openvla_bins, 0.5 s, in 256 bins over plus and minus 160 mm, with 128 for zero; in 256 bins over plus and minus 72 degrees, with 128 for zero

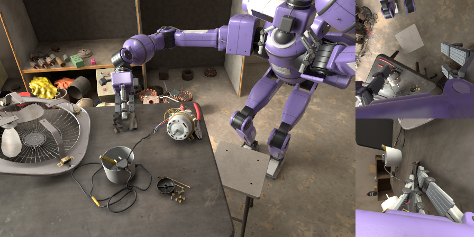R -201 -11 1030, 10 94 -31, -5 32 95, 4. L 322 -180 835, 0 74 67, 78 41 -46, 128. Camera 1433, 0 -74 -67

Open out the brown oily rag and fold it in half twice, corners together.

127 127 133 138 127 129 83 128 128 128 128 128 128 255
